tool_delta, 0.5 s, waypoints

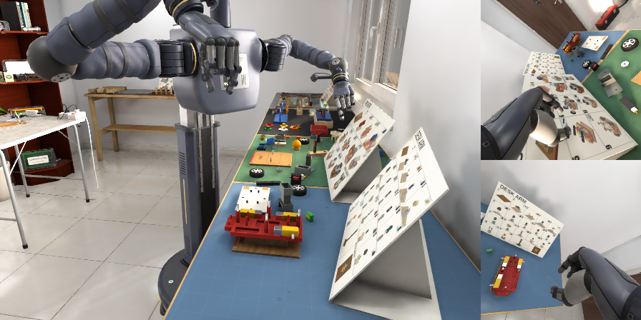R -40 74 642, 0 100 0, 83 0 -56, 16, tips 15 25 124, 15 69 126, 6 44 74, -10 40 66, -22 39 59. L 395 262 1260, 19 97 -16, 27 10 96, 18, tips 15 -24 125, 15 -70 125, 7 -43 74, -10 -41 65, -21 -39 60. Base. Camera 1216, 0 33 94, 100 0 0

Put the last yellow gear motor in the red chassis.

R500500500501499500501t500500500i500500500m500500500l500500500 L516619499500501501501t500500500i500499500m500500500r500500500l500500500 B501500500
